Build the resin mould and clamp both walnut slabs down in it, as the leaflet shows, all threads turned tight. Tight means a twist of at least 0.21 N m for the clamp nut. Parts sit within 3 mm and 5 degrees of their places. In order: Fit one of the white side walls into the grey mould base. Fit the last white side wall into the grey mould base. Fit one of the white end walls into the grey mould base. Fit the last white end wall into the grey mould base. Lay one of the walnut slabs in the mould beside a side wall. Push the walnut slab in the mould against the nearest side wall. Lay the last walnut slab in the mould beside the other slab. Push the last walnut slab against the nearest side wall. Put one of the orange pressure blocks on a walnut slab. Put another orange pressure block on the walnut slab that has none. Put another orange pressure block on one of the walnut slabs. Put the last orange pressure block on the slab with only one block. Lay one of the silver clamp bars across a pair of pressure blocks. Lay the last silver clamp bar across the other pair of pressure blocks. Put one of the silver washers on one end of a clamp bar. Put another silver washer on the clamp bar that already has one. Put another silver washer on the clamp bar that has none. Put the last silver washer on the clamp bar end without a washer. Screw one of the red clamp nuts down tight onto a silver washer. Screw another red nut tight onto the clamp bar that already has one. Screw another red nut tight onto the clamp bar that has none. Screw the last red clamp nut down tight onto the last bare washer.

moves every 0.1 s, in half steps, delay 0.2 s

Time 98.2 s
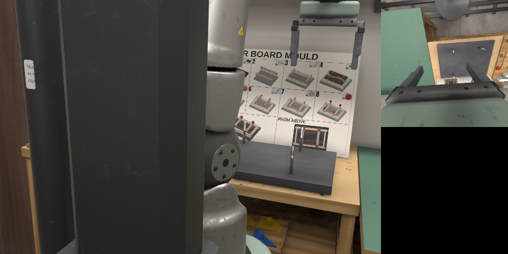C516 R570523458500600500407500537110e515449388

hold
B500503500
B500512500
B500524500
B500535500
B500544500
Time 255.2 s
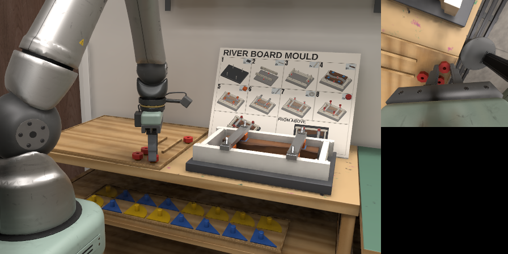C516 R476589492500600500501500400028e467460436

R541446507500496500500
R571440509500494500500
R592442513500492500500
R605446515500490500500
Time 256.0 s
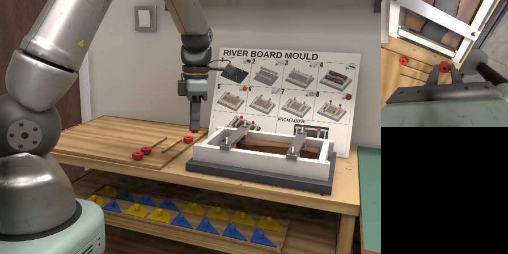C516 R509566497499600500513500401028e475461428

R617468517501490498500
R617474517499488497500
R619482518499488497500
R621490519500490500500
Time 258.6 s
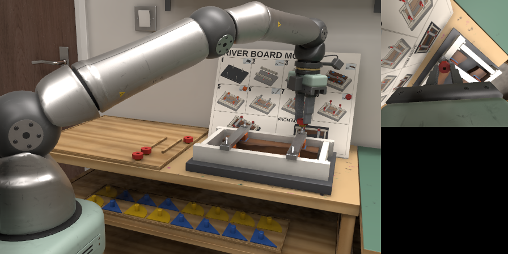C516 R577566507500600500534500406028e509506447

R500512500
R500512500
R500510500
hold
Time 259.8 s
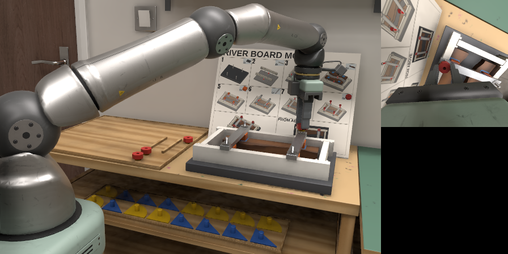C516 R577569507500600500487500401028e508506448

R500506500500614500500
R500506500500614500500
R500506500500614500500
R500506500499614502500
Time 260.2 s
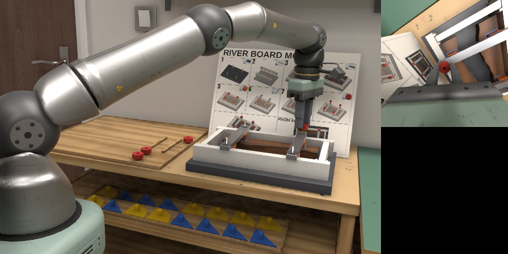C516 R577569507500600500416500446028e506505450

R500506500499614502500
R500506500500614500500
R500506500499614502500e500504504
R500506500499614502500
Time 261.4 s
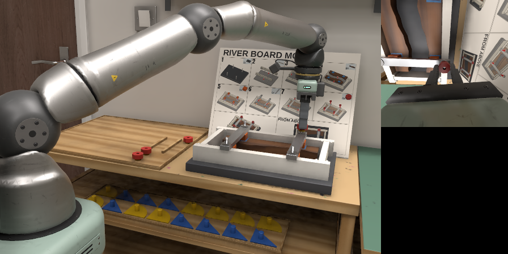C516 R577570507500600500546500589028e502505456

R500506500500614500500
R498506499500614500500
R498506499500614500500
R498506499500614500500
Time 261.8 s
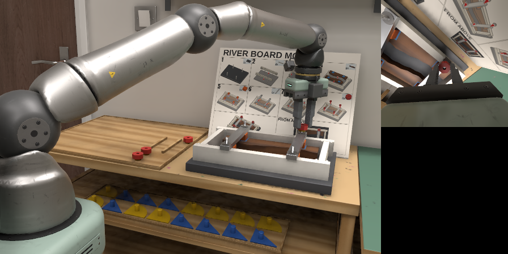C516 R577570507500600500598500522028e501505458

R500506500500606500500
R500506500500566500500
R500506500500522500510
R500506500500504500500
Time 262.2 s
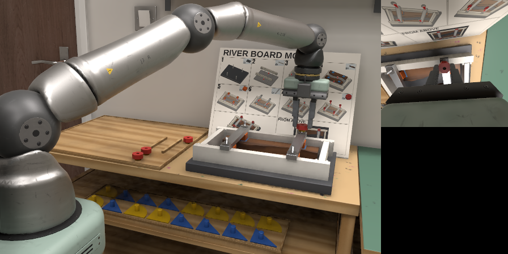C516 R577570507500600500584500446028e499505460

hold
hold
R500498500500492500500
R500500500500454500500
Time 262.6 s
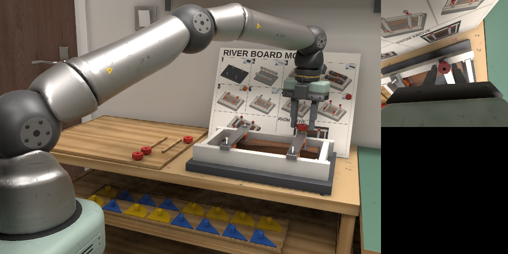C516 R577571507500600500581500442038e499505460

R500502500500412500500
R501500503500394500500
R501500503500390500500
R500502500500390500500
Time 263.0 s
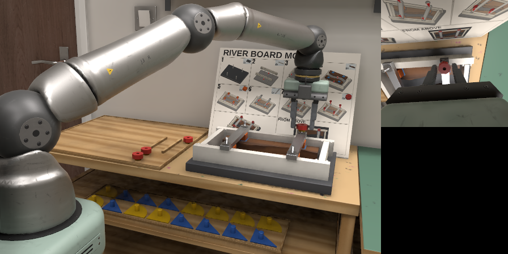C516 R577571507500600500597500474038e500505459

R498500499500392500500
R500500500500392500500
R500502500500392500500
R500502500500390500500
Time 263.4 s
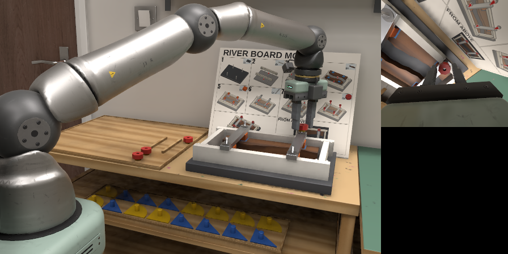C516 R577571507500600500577500563038e502504457

R500500500500390500500
R501500498500392500500
R500502500500392500500
R499502502500392500500
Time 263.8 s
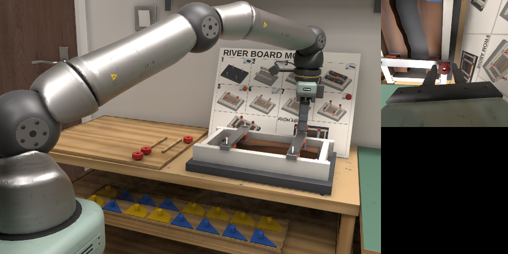C516 R577571507500600500503500600038e503504455

R500502500500390500500
R500500500500390500500
R498500499500392500500
R500500500500392500500
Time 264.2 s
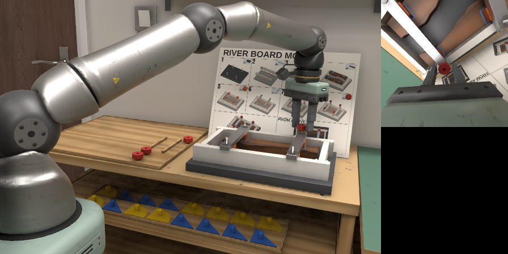C516 R577571507500600500427500569038e505504452

R500500500500390500500
R500502500500390500500e512506486
R500502500500392500500
R500500500500392500500
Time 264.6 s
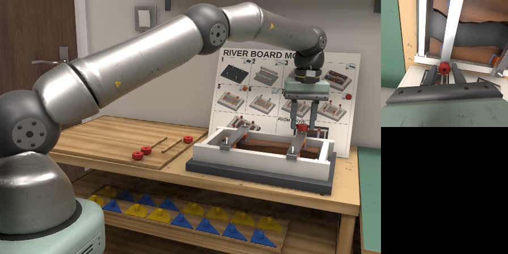C516 R577571507500600500400500491038e507505450

R500500500501392498500
R500502500501392498500
R500502500500392500500
R500502500500390500500
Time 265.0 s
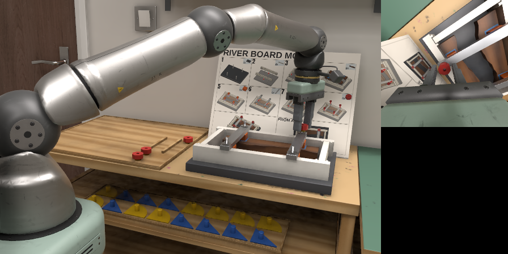C516 R577571507500600500440500420038e508506448

R500500500500398500500
R500500500500438500500
R502500501500480500500
hold
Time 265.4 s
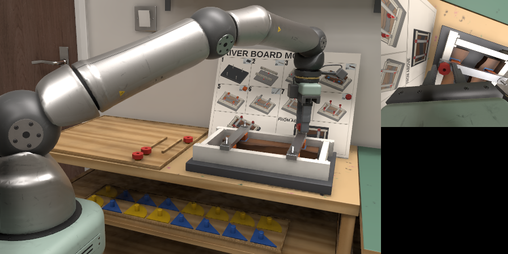C516 R577572507500600500513500401038e510507447

hold
R498500499500500500462
hold
R500500500
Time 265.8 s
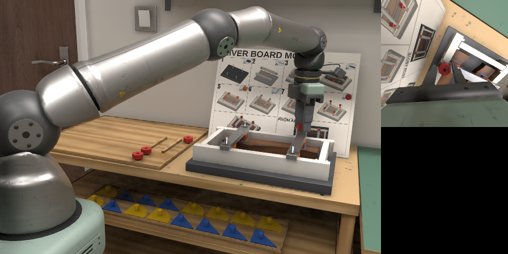C516 R577572507500600500517500401037e510507447

hold
R500500500500508500500
R500500500500550500500
R500500500500596500500
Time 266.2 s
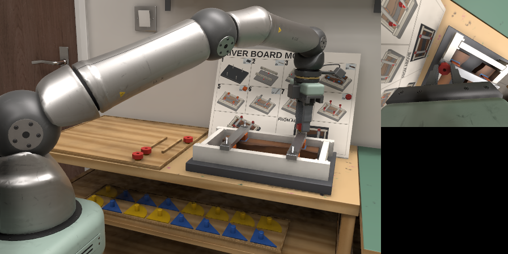C516 R577572507500600500514500401028e510507447

R500500500500612500500
R500500500500614500500
R500500500500616500500
R500500500500616500500
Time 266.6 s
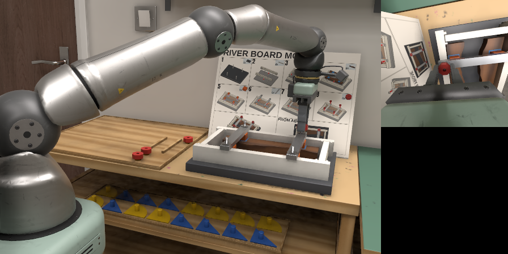C516 R577572507500600500439500421028e508506448

R500500500500616500500
R500500500500616500500
R500500500500616500500
R500500500500616500500
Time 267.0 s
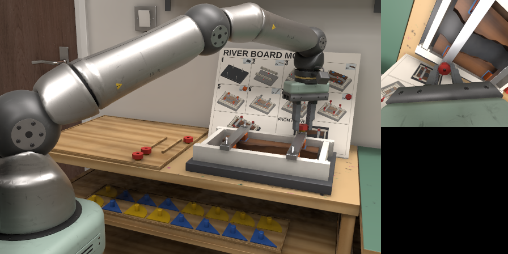C516 R577572507500600500400500499028e506505451

R500500500500616500500
R500500500500616500500e497502505
R500500500500616500500
R498500499500616500500
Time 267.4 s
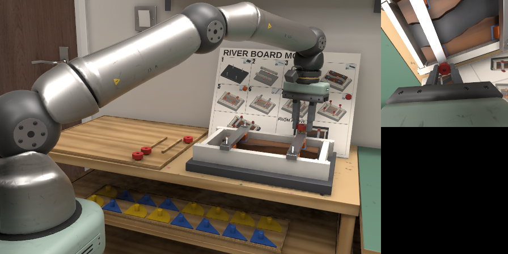C516 R577572507500600500437500578028e505505453

R498500499500616500500
R498500499500616500500
R500500500500616500500
R500500500500616500500
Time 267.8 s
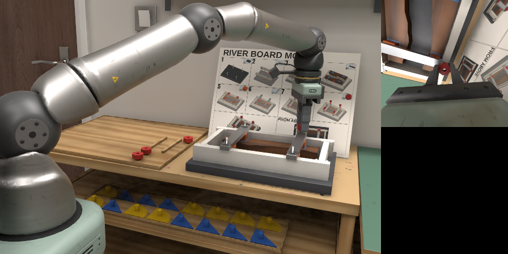C516 R577572507500600500522500598028e503504455

R500500500500616500500
R500500500500616500500
R500500500500614500500
R500500500500616500500
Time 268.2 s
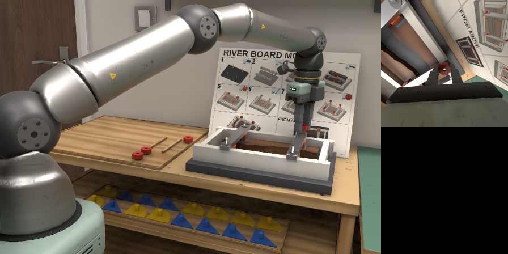C516 R577572507500600500590500544028e501505458

R500500500500616500500
R500500500500608500500
R500500500500566500500
R500500500500522500510
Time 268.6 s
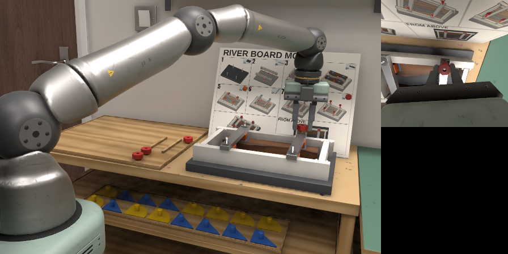C516 R577572507500600500595500469028e500506459

hold
hold
hold
R500500500500492500500
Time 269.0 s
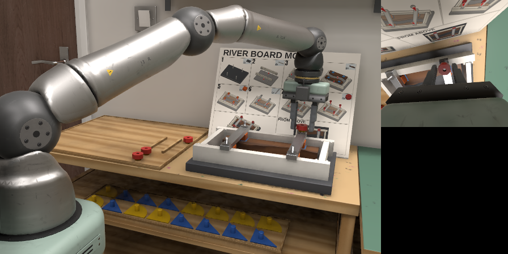C516 R577572507500600500587500451038e500506460

R500500500500452500500
R500500500500412500500
R500500500500394500500
R500500500500390500500
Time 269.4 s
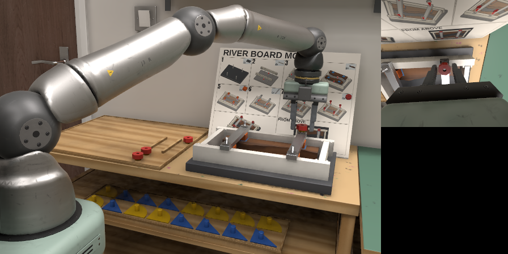C516 R577572507500600500599500485038e500506459

R500500500500392500500
R500500500500392500500
R500500500500392500500
R501498498500390500500
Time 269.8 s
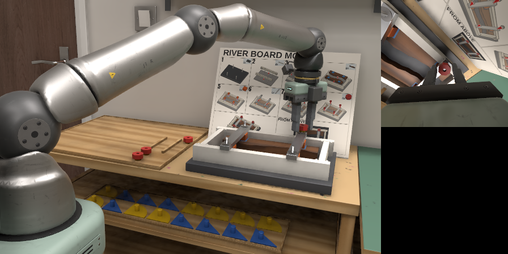C516 R577572507500600500577500564038e501505457

R500498500500390500500
R500500500500392500500
R500502500499392502500
R500500500499390502500
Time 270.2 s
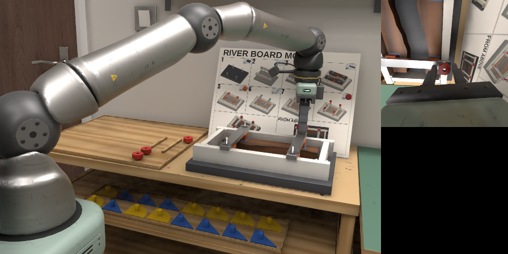C516 R577572507500600500503500600038e503504455

R500500500500392500500
R498500499500392500500
R500500500500390500500
R500500500500390500500
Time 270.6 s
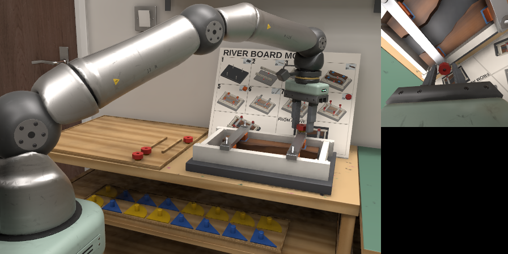C516 R577572507500600500428500569038e505505453

R501500498500392500500
R500500500500392500500
R500500500500392500500
R500500500500392500500e512504486
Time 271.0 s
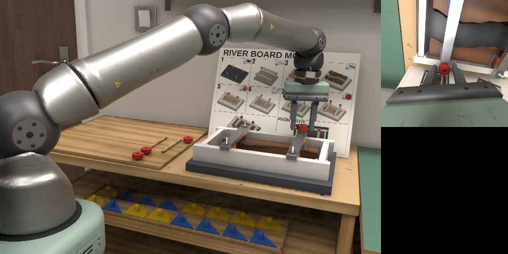C516 R577572507500600500400500491038e506505451

R500500500500392500500
R503500499500390500500
R499500502500390500500
R500502500500392500500
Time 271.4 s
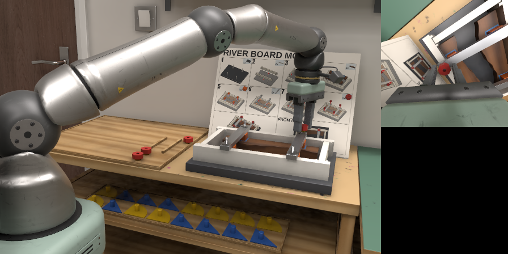C516 R577572507500600500432500426038e508506449

R498500499500392500500
R499500502500398500500
R500500500500438500500
R501500498502480501500
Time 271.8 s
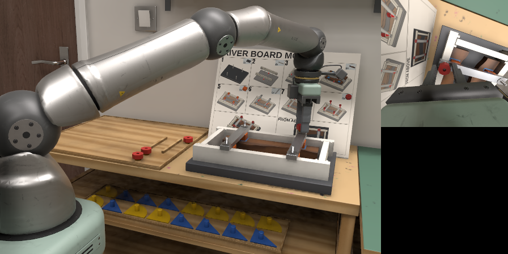C516 R577572507500600500519500402038e510507447

hold
hold
R499500502500500500462
hold
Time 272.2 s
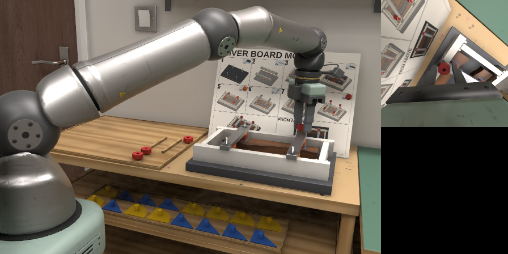C516 R577572507500600500527500404038e510507446

hold
hold
R500500500498508499500
R500500500498548499500
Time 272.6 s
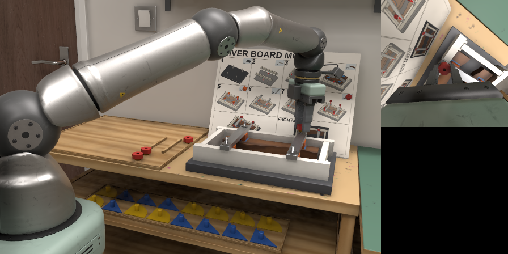C516 R577572507500600500528500404028e510507446

R500500500500592500500
R500500500500608500500
R500500500500610500500
R500500500500612500500
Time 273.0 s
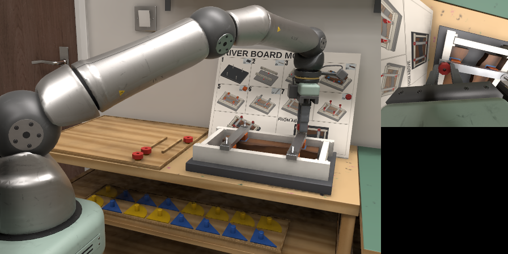C516 R577572507500600500470500405028e509506447

R500500500500612500500
R500500500500612500500
R500500500500610500500
R500500500499610502500
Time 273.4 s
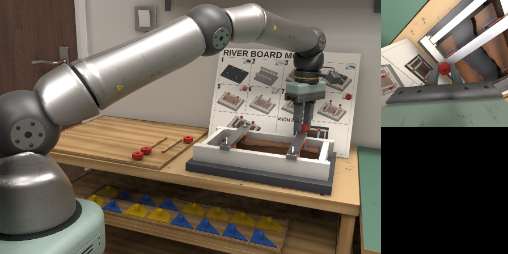C516 R577572507500600500408500461028e507505450

R500500500500612500500
R498500499500612500500
R498500499500612500500
R498500499500610500500e498500504
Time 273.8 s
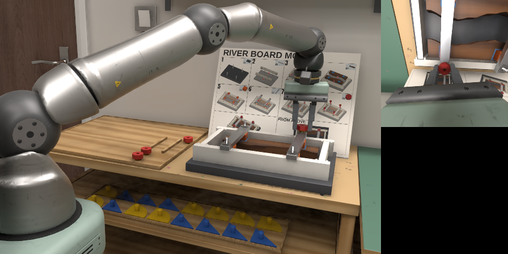C516 R577572507500600500410500544028e505505452

R498500499500610500500
R498500499500612500500
R498500499500612500500
R498500499500612500500
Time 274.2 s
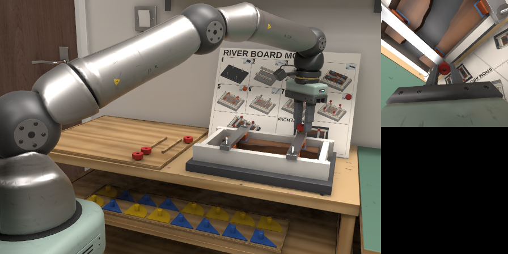C516 R577572507500600500475500597028e504505454

R498500499500610500500
R497500501500610500500
R497500501500612500500
R497500501500612500500
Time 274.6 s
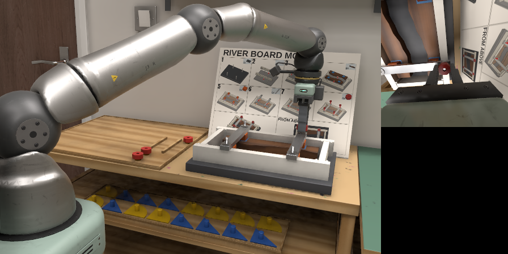C516 R577572507500600500557500582028e502505456

R499500502500610500500
R499500502500610500500
R499500502500612500500
R499500502500612500500
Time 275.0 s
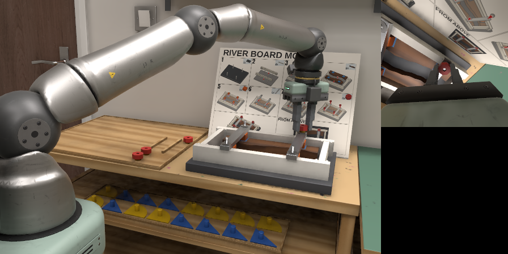C516 R577572507500600500600500510028e501506459

R499500502500604500500
R499500502500562500500
R499500502500520500510
hold
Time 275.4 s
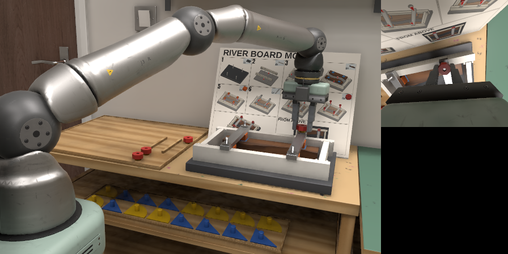C516 R577572507500600500582500443028e500506460

hold
hold
R501502498500492500500
R501502498500452500500
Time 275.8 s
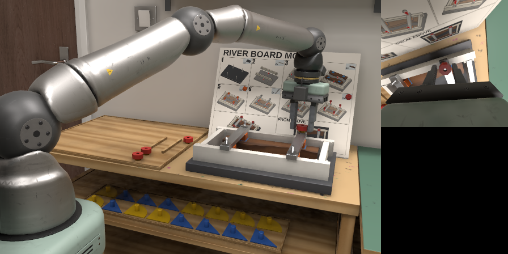C516 R577572507500600500581500442038e499506461

R501500498500412500500
R500498500500394500500
R499500502500390500500
R500500500500392500500
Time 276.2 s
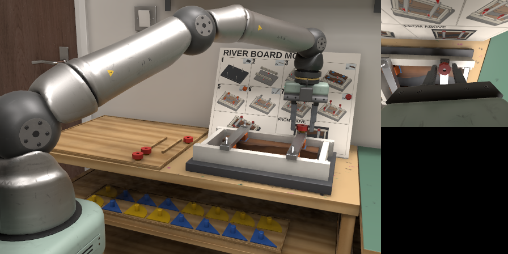C516 R577572507500600500600500495038e500506459

R500500500500392500500
R500498500502390501500
R500500500502390501500
R500500500500392500500
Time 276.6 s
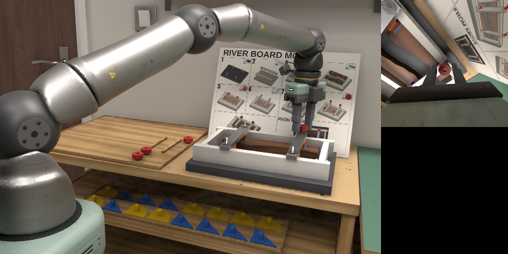C516 R577572507500600500570500572038e502505457

R499500502500392500500
R500500500500392500500
R501500498500392500500
R500500500500390500500
